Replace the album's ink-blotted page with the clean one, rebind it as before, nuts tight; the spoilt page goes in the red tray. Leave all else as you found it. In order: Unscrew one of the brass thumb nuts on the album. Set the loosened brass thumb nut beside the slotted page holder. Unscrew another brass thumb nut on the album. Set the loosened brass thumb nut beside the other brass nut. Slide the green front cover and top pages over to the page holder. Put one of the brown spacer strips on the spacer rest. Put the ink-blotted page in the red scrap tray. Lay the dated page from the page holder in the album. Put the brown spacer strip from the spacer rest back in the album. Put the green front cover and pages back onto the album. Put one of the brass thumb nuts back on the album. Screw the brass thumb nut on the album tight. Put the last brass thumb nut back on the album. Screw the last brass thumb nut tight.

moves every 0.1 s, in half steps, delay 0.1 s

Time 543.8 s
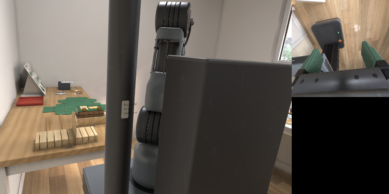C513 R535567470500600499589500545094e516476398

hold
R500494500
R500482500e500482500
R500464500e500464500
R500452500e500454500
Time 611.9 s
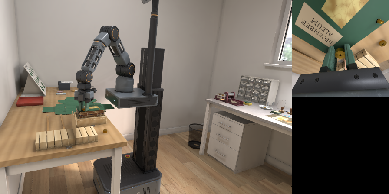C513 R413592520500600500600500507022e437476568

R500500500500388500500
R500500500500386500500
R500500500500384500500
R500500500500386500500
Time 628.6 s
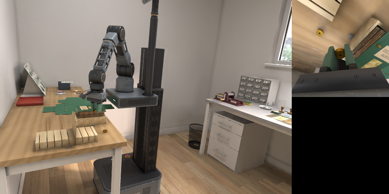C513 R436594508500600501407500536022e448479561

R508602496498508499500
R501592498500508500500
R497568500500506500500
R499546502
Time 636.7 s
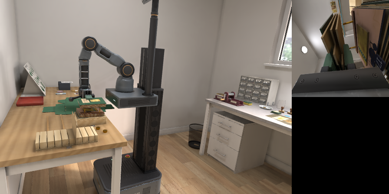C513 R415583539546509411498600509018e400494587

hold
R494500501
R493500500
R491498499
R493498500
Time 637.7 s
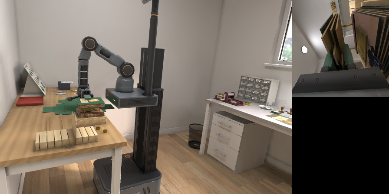C513 R413583539546509411498600509018e399494587

R469476478
R445482463
R428492450
R418498443
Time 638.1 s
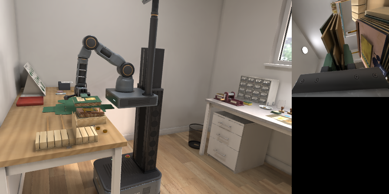C513 R405580533546509412498600509018e400494585

R418498443500500500500
R417498445
R416500442
R424502435
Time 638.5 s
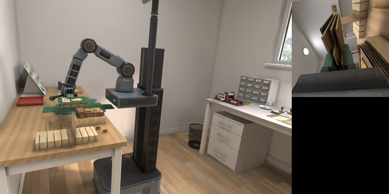C513 R387580521546509412498600509018e398501582

R433506429
R451512420
R472518413
R497524412502500501500
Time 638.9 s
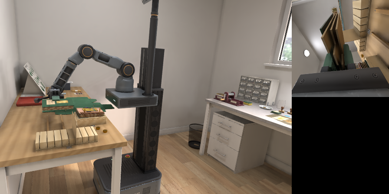C513 R375582505546509412498600509018e397512575

R515528415
R529528420
R537530421
R539530422502502501500
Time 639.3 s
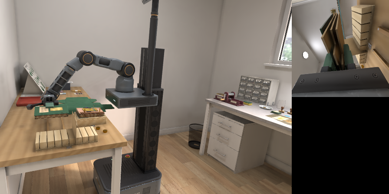C513 R378588487546510412497599510018e401521565

R537530428
R528532448
R516534472
R507522490
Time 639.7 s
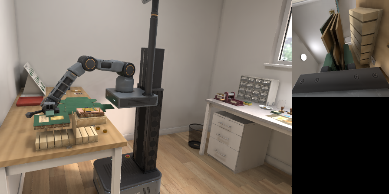C513 R385595474546511412496599511018e404528559

hold
hold
hold
hold
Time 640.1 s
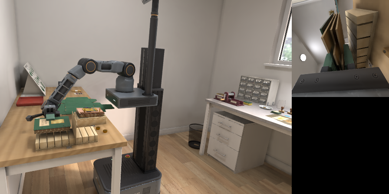C513 R386596473546511412496599511018e405529559

hold
R498514499
R497528498
R497530498
R498522499
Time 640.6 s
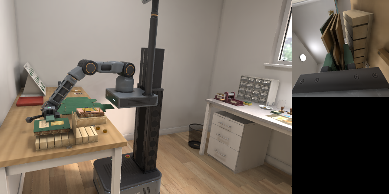C513 R385600473546511412496599511018e404534559

hold
hold
R502502501
hold
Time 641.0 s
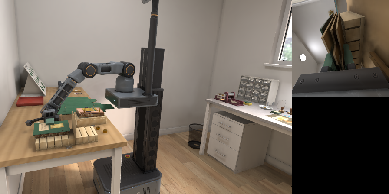C513 R385602473546511412497599511018e404536559

R500500500500500500540
R500500500
hold
hold
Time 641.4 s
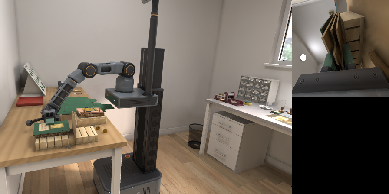C513 R385602473545511412497599510026e404536559

hold
hold
hold
hold
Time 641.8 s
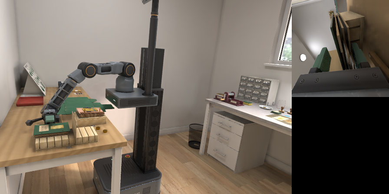C513 R385602473545511412497599510058e404536559

R499500504
R489500522
R478498541
R472496552
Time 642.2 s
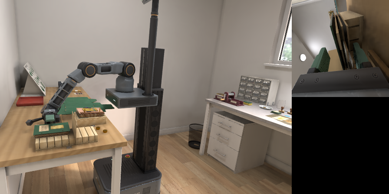C513 R384603476545511412497599511058e403534561

R473494554502500501500
R477488552505498504500
R482476546509500504500
R496454536521500512500
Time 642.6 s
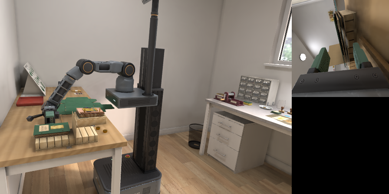C513 R378600487546513412495599513058e399527566

R511436530532500518473
R523440529538500523500
R532458531542500523500
R538476533545500523500
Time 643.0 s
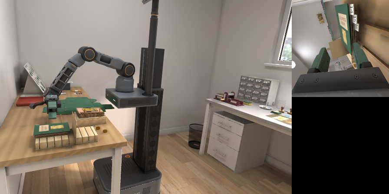C513 R381589494542539418482592535050e405502570

R541486535545500523500
R543492536545498523500
R541494535545498520500
R541492535545500520500
